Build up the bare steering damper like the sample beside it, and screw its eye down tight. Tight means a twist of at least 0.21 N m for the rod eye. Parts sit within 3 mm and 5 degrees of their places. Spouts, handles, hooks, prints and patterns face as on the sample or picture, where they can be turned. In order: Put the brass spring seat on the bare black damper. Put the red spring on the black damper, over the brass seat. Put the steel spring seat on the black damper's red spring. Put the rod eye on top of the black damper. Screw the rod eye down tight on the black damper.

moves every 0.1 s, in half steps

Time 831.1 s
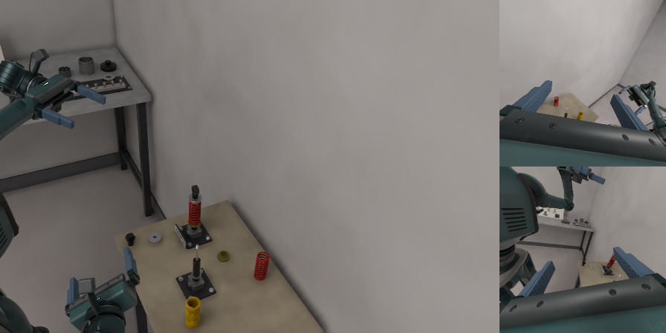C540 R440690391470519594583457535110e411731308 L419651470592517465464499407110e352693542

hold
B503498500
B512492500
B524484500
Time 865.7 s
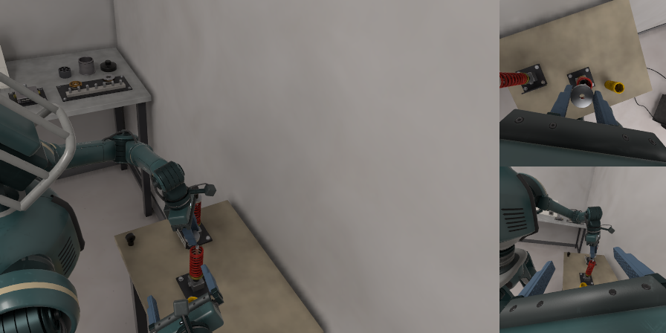C540 R480690383470519594583457535110e451731300 L483736454529596498495500400040e425707512

L521518492
L507518496
L502514499498500499500
L500512500
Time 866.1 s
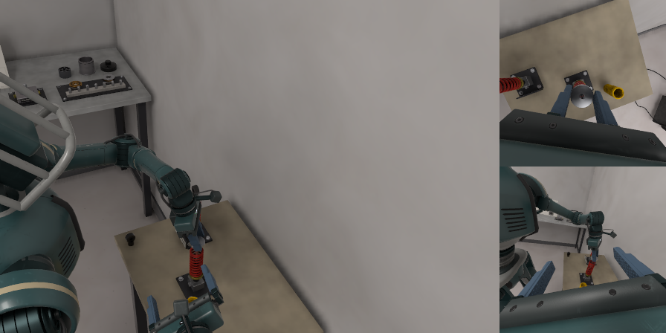C540 R480690383470519594583457535110e451731300 L486740453529596498495499400040e426709510

L499514502
L498516499
L500518500
L500520500
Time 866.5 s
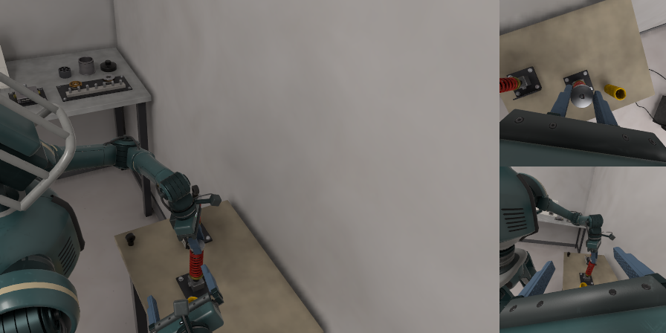C540 R480690383470519594583457535110e451731300 L486744453529596498495499400040e425710510

L500520500
L500516500
L500508500
hold
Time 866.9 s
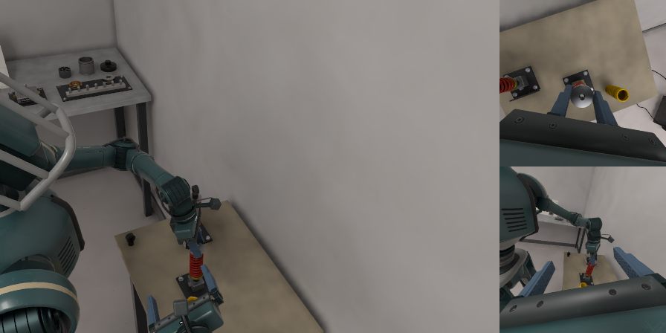C540 R480690383470519594583457535110e451731300 L486747453529596497495499400040e424712511

hold
L500504500500500500513
hold
hold
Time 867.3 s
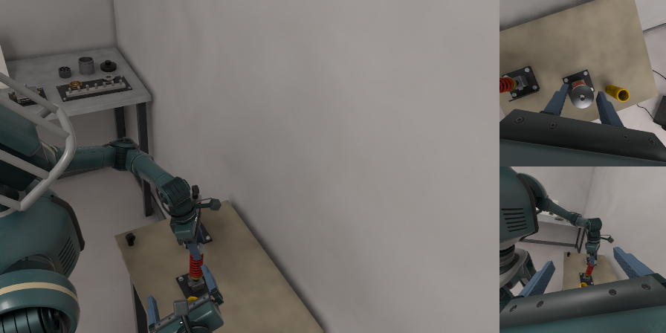C540 R480690383470519594583457535110e451731300 L486747453529596497495499400053e424712511

hold
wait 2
L494492500500500500507
L485486502
L469486507499496502500
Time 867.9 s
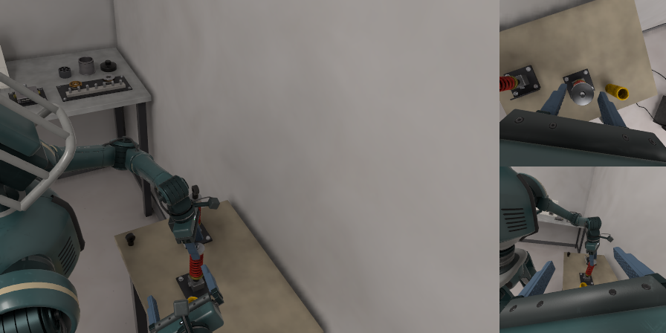C540 R480690383470519594583457535110e451731300 L484746453529596497495499400060e424712511

L448492513499492504500
L433502521495484509500
L426510530494474513500
L425514533494470513500
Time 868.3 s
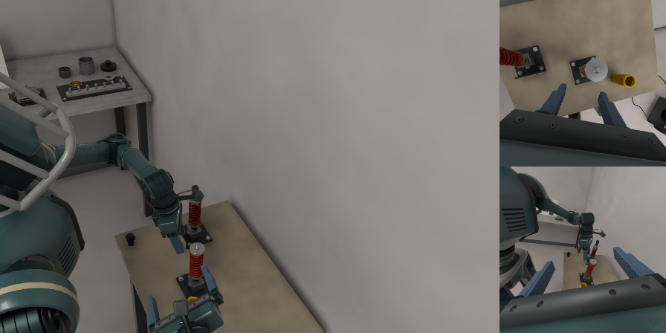C540 R480690383470519594583457535110e451731300 L471745458524597498508496400060e416713517

L428518538496470513500
L431522542495470515500
L434524545495468515500
L435526549498470514500
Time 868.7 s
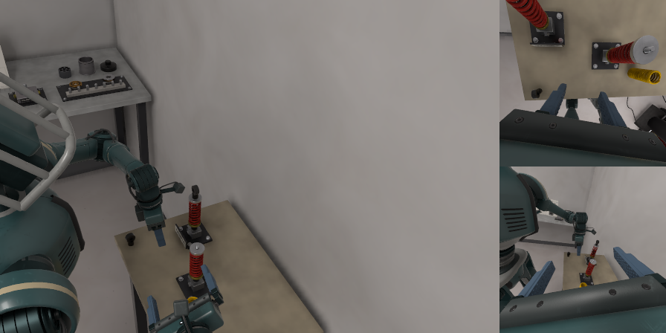C540 R480690383470519594583457535110e451731300 L455750466514599499531495405060e403715524

L434528553498470514480
L432532557498470514500
L433538561498472512500
L438544560499476510500
